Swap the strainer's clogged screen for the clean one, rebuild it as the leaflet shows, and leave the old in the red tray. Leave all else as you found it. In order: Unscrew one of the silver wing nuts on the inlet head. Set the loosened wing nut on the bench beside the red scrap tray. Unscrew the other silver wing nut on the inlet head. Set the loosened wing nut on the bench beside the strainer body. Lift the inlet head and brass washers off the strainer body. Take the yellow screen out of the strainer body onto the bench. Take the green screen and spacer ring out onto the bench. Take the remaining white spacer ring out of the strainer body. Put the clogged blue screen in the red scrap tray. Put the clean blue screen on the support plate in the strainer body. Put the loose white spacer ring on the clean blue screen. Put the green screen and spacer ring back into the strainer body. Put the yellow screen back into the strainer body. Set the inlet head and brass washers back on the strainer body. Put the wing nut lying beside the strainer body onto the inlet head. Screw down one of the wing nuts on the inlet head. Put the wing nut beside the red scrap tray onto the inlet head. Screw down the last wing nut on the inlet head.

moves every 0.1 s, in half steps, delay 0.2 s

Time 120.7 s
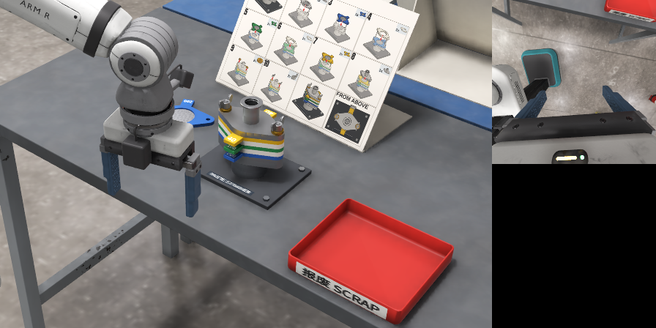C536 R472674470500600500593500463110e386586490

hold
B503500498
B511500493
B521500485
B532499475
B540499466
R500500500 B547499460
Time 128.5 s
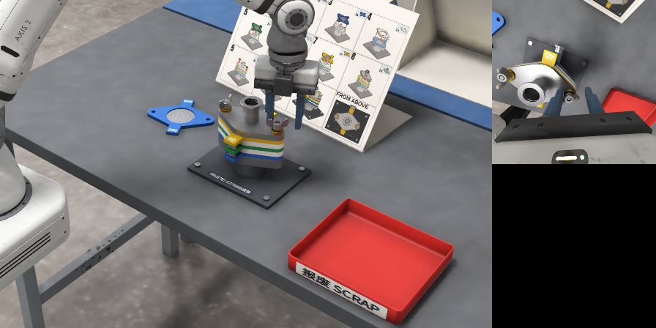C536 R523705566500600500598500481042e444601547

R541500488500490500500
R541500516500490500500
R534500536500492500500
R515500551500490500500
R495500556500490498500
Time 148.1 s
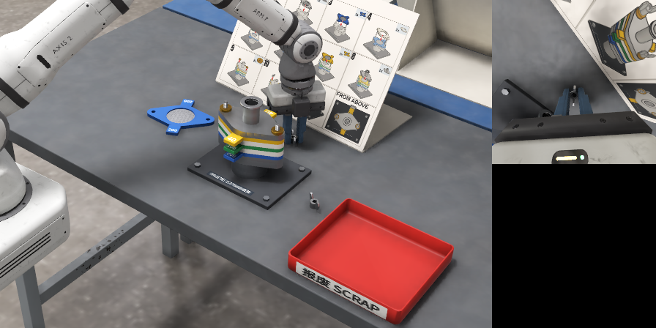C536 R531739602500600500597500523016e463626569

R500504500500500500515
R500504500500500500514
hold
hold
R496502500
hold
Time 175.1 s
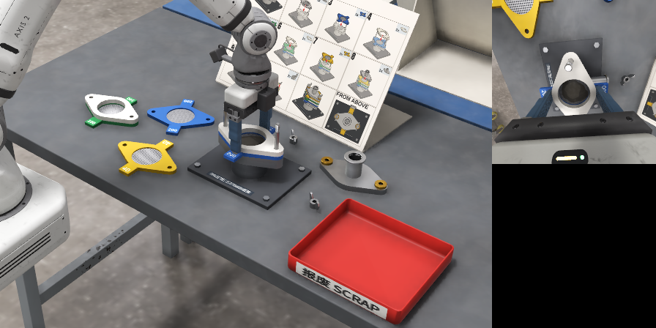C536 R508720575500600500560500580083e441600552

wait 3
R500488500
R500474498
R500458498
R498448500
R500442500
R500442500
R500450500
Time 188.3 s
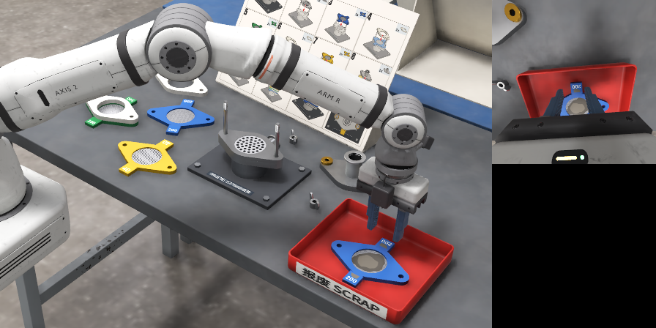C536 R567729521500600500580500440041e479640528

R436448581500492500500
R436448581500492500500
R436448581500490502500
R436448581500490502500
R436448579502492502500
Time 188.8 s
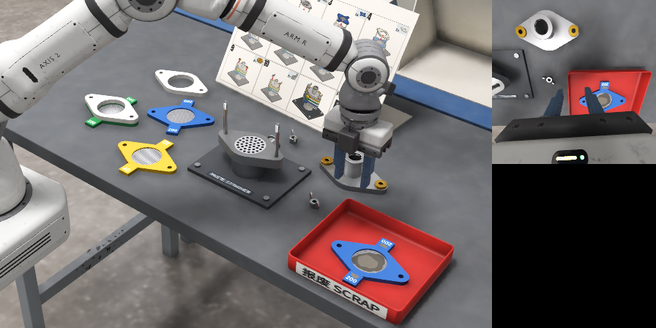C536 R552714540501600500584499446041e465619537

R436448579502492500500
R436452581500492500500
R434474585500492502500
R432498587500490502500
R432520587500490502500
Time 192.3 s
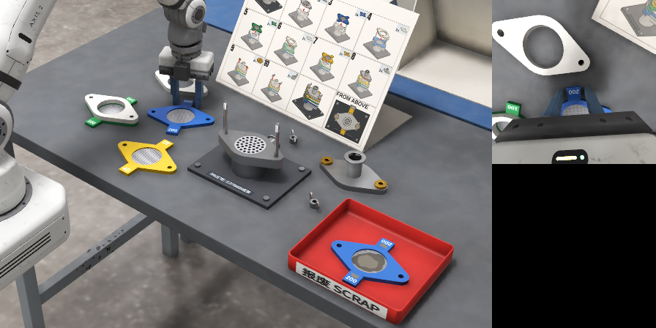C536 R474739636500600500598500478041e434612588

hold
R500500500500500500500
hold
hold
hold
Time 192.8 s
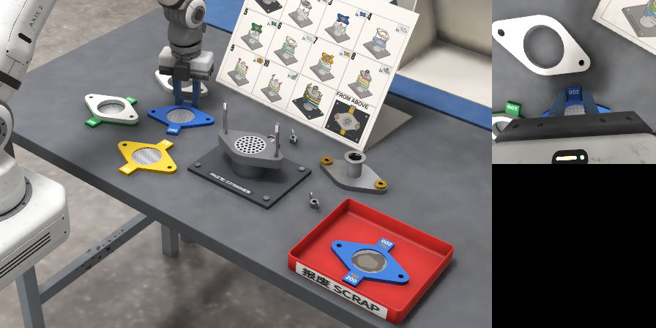C536 R474739636500600500598500479026e434612588

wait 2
R500494500
R500484498
R506464490500504500500
R515444481500508500500
R530428463500512500500
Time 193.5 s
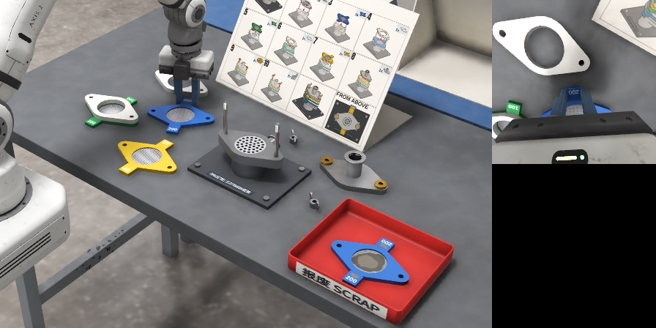C536 R474738636500600500598500479025e433611587

R543418448500514500500
R551414438498516500500
R551414438498518500500
R551416438498518500500
R551416436500516500500
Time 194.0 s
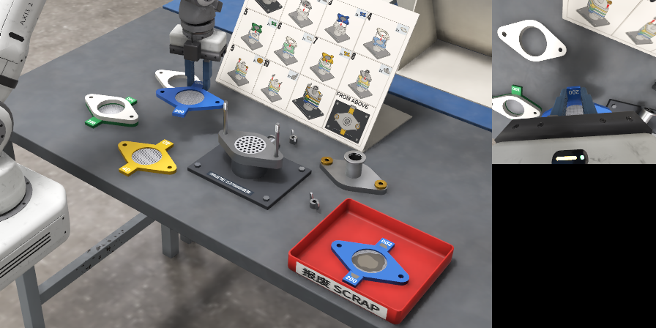C536 R482720626500600500595500468025e431602575

R555424435500516500500
R558440431498518500500
R566466423498518500500
R570488413500518500500
R575498410500518500500
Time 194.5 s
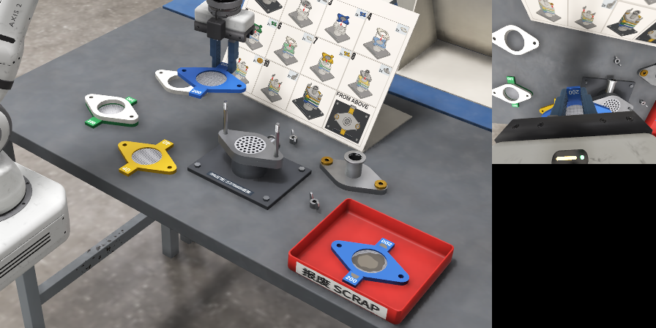C536 R496700610500600500589500454025e429597563

R570502413498516500500
R558512431498514500500
R540520452498510500500
R519516477
R506506492
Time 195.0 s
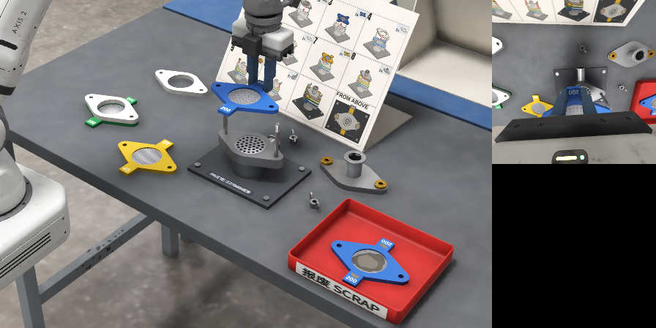C536 R515700588500600500580501441025e439600555

hold
hold
R498502500
R498506500
R498508500
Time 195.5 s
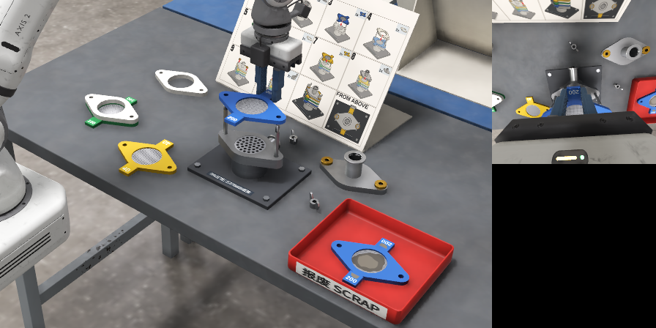C536 R517702586500600500580500440025e440600555

R500510500
R500510500
R500508500
R500504500
hold
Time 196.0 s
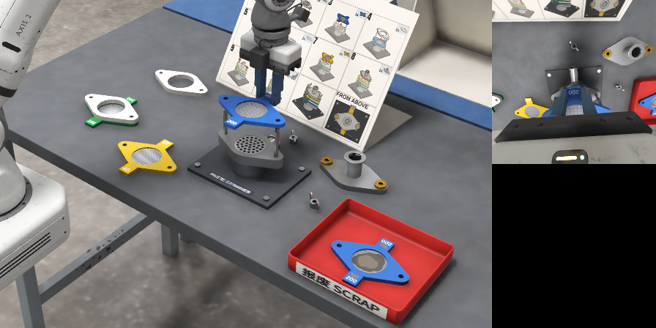C536 R516704586500600500580500440025e441601555

hold
R500510500
R500520500
R500534500
R500540500
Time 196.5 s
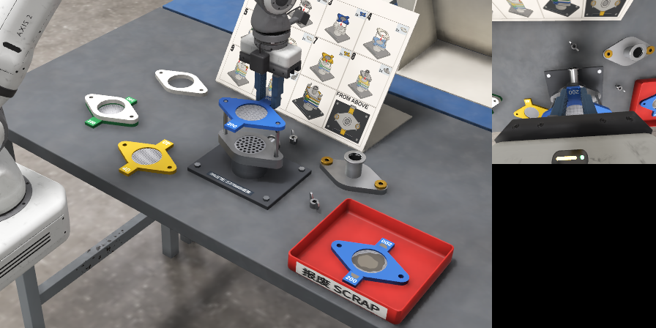C536 R516706586500600500580500440025e441601555

R498548500
R500548500
R500542500
R500534500
R500524500
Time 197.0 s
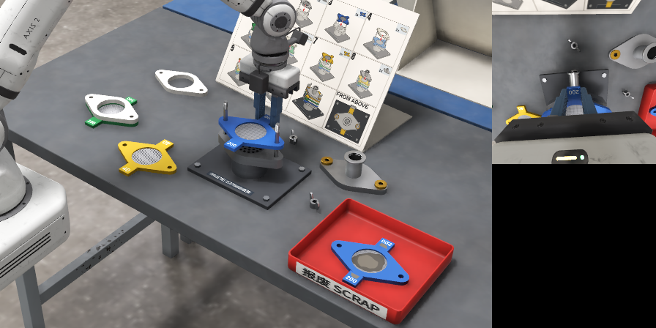C536 R516717586500600499580500440025e446605557

R498514500
hold
R500502500502500500514
R500500500500500500513
hold
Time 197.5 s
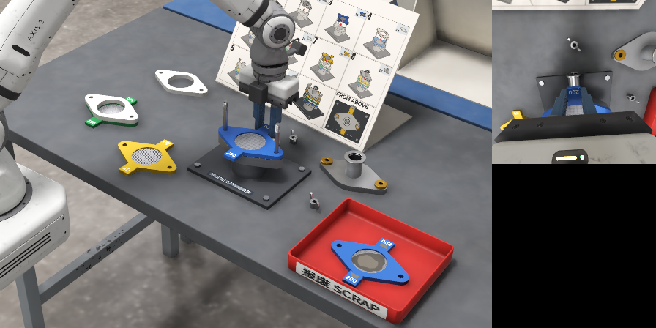C536 R516722586500600500580500440025e448607558

R500500500500500500500
hold
hold
hold
hold
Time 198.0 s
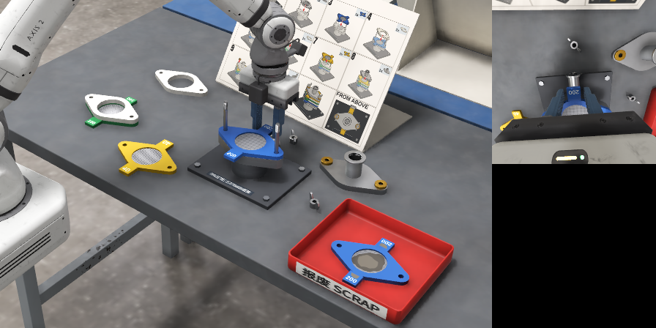C536 R516722586500600500580500440038e448607558

R500488500
R498478504500498500540
R485470521500486500540
R470470543500472500540
R457480568500460500540
R448494583500450500540
R443506591500446500539
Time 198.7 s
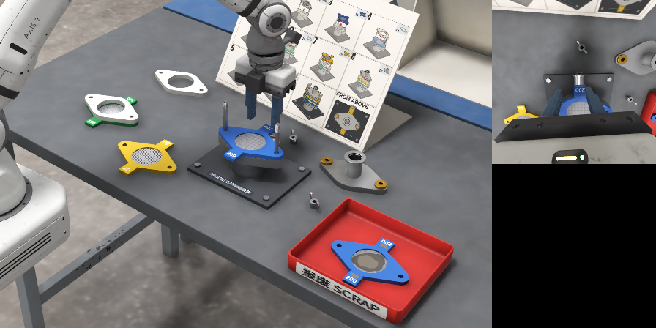C536 R513717590500600500585500448050e444604559

R441510591500446500500
R441516589500446500500
R444520587500446500500
R444522587502446502500
R444522587502446502500
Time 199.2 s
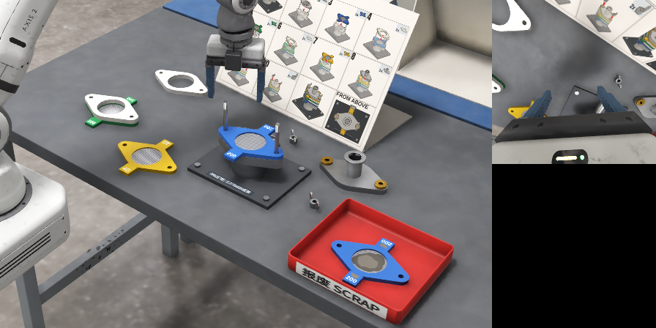C536 R499718612501600499600499492095e438604569

R443522589502446500500
R443522589500446500500
R441522589500446500500
R442520587500448500500
R444520587502448500500
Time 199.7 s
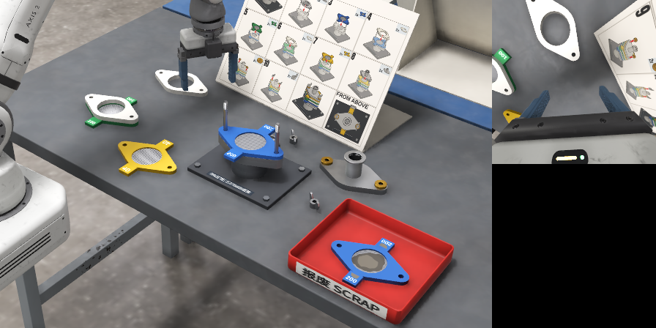C536 R484724635500600500592500539098e434608582

R446522583502448500500
R459526566502458502500
R472528545500472502500
R487518521500486500500
hold
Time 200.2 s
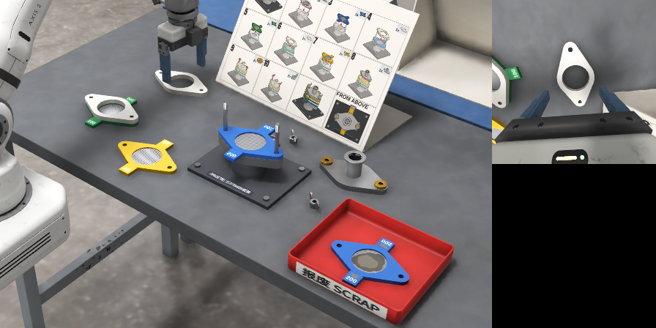C536 R470730656500600500565500576098e429614594

hold
hold
R500522500
R500540498
R500536498
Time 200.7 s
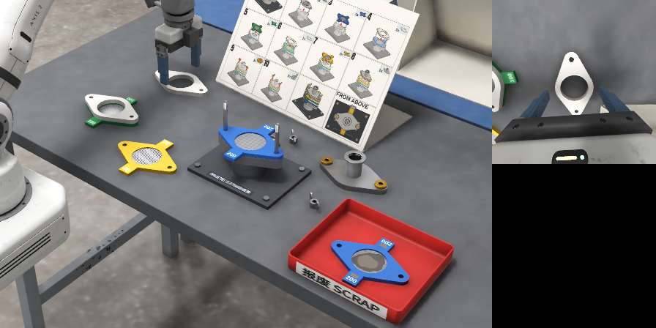C536 R468732659500600500561500580098e429616597

R502518500
hold
hold
hold
R500498500502500500460
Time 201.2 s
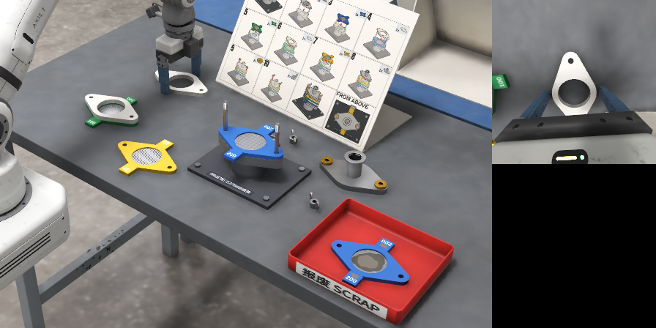C536 R469738659500600500561500579098e431620599

R500500500502500500460
R500500500500500500460
R498500498500500500460
R498498500500500500460
R500500500500500500490
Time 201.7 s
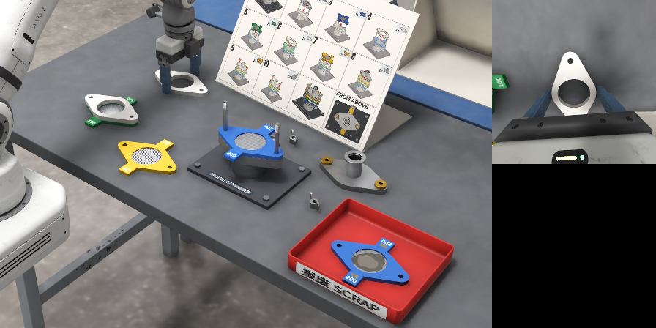C536 R469739659500600500561500579085e431619599

R500500500500500500490
R500500500500500500490
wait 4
R500494498
R500484496
R505468488
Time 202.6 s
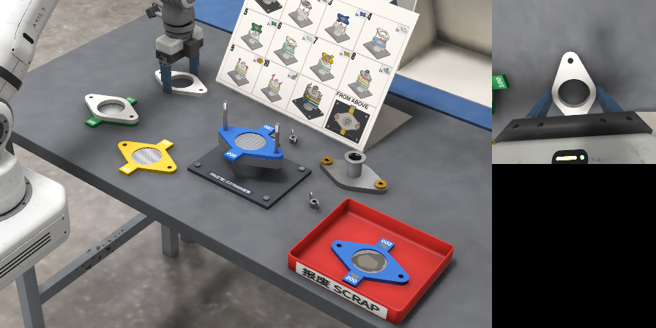C536 R469739659500600500561500579083e431619599

R513454475
R525444447
R536444422
R541446410
R541448410
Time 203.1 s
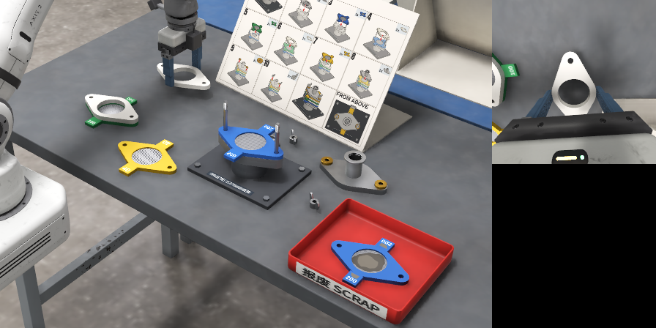C536 R471730653500600500561500580083e430614593

R540446412
R541446410
R541446408
R543448410
R541446410
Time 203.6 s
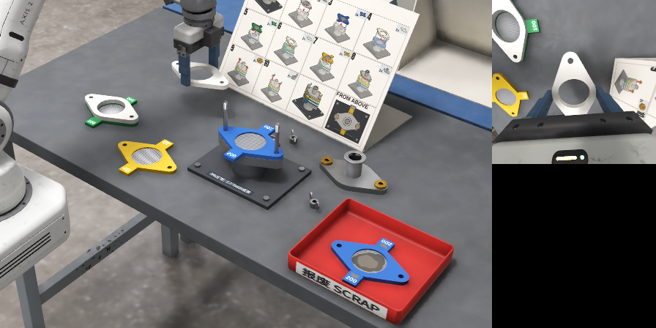C536 R482716630500600501561499579083e430603576

R543446410
R541450408
R543456408
R545468404
R545480402
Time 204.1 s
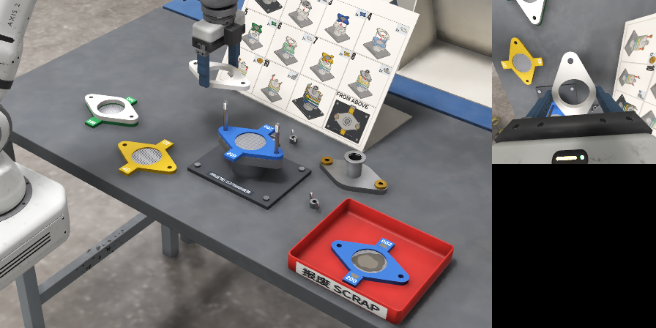C536 R493703607500600501561499579083e428596561

R545490400
R545498404
R536512422
R525522445
R513516473
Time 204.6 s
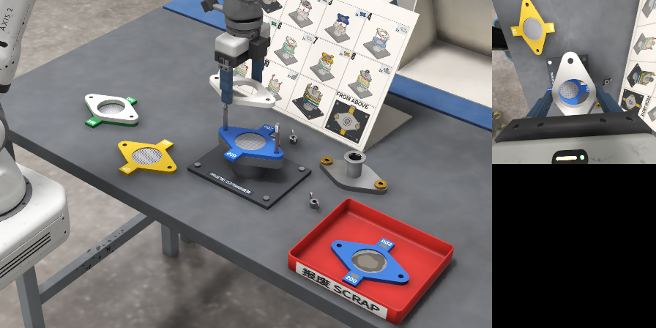C536 R505698582500600501561499579083e430594551

hold
hold
R498500502
hold
R498504500
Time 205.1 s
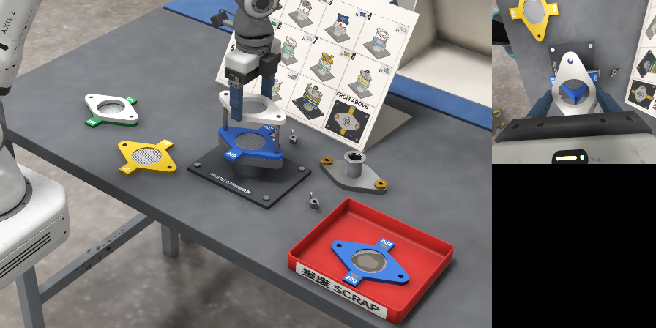C536 R508701575500600500561500579083e433595549

R498506500
R500508500
R502508500
R500510500
R500508500
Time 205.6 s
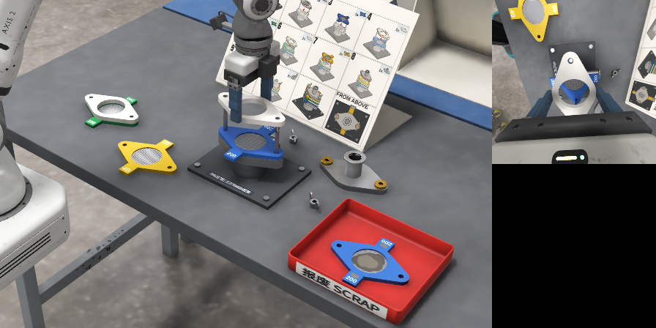C536 R508703575500600500561500579083e433595549

R500504500
hold
hold
R498512500
R500528500
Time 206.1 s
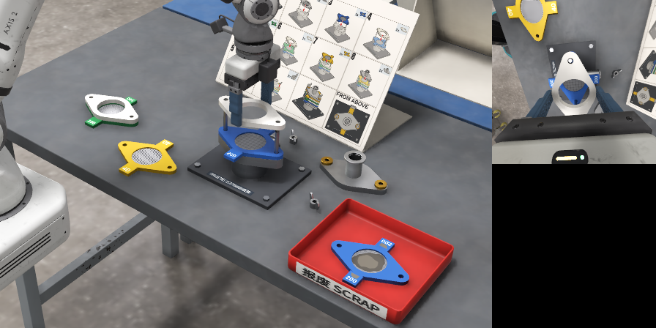C536 R508704575500600500561500579083e434596550

R500546500
R500552500
R498552500
R500544500
R500530500
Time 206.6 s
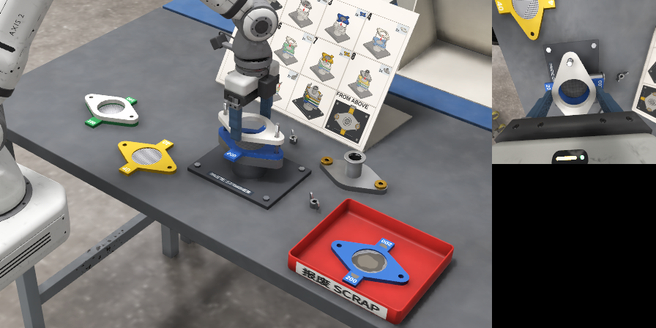C536 R508714575500600500561500579083e438598551

R500516500
hold
R500502500500498500514
R500502500
R500502500500500500500
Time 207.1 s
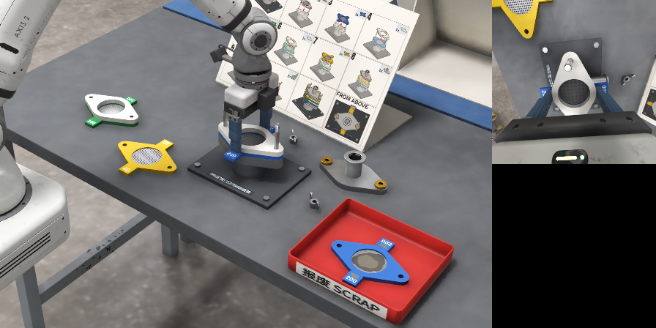C536 R508720575500600500561500580083e441600552

hold
hold
hold
R500488500
R498472500500502500460
R492446508500512500460
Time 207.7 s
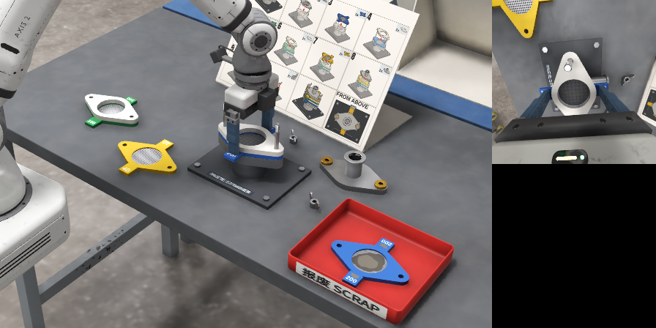C536 R508720575500600500560500580097e441601552

R481426517500526500460
R464418532500538500500
R450424548500544500460
R435452563500546502462
R424484572500548502500
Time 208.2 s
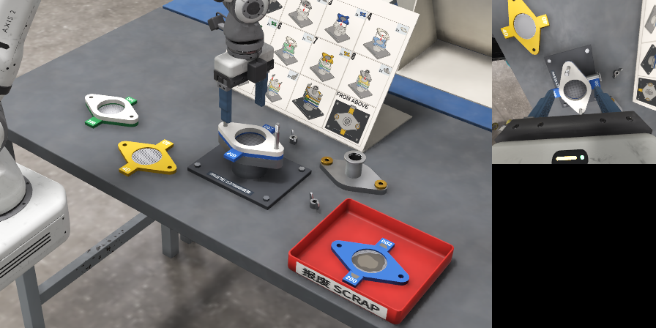C536 R503704580500600500575499566073e432595551

R420514574500548502500
R420530574500548500500
R422540574500548500500
R424542572500548500500
R424544572502548500500
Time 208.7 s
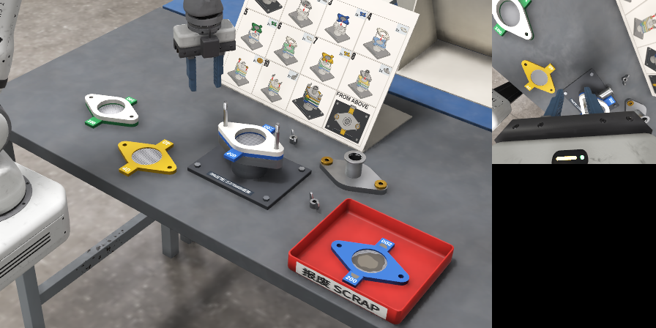C536 R483704598500600500596500529040e421591555

R424544572502548500500
R424544572502548502500
R424544572502550502500
R424544570502550502500
R424544572500548500500
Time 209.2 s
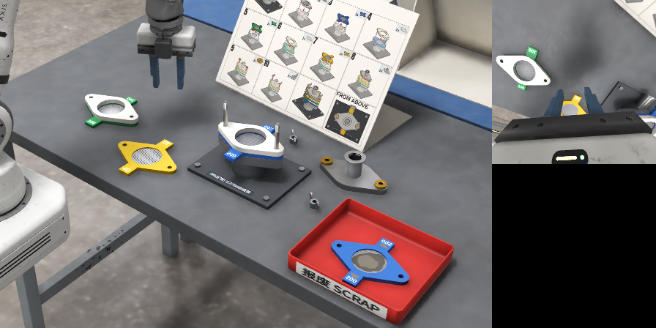C536 R464715616500600500599500486040e418593564

R424544572500548500500
R426542568502546500500
R443542553502538500500
R462538536502526502500
R483524519502514502500
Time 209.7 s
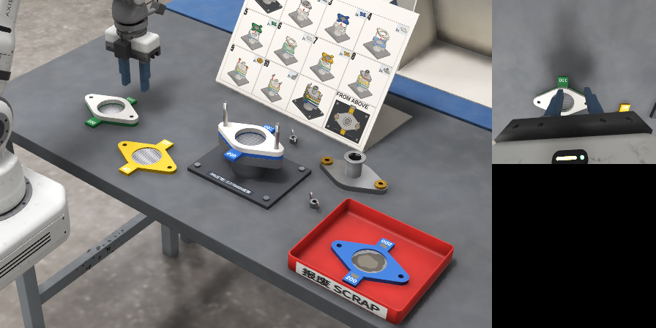C536 R444726634501600500585499447040e414598578

hold
hold
R500500500500500500500
hold
hold
